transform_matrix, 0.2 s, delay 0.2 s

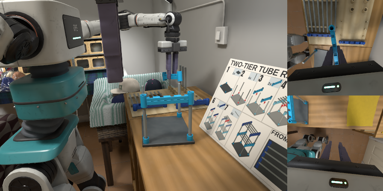R 300 -365 337, 0 0 -100, 0 -100 0, 30. L 510 225 181, -4 1 -100, 96 28 -3, 17. Base. Camera 333 -706 406, 4 95 -32, 100 -6 -6
right matrix: 1.000 0.005 0.001 0.300 0.005 -1.000 -0.002 -0.365 0.001 0.002 -1.000 0.337; gripper: 0.030
left matrix: -0.284 0.958 -0.038 0.510 0.959 0.284 0.009 0.225 0.019 -0.034 -0.999 0.181; gripper: 0.017
base: 0.000 0.000 0.000

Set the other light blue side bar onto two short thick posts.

left matrix: -0.686 0.720 -0.107 0.486 0.724 0.690 0.006 0.187 0.078 -0.074 -0.994 0.194; gripper: 0.000
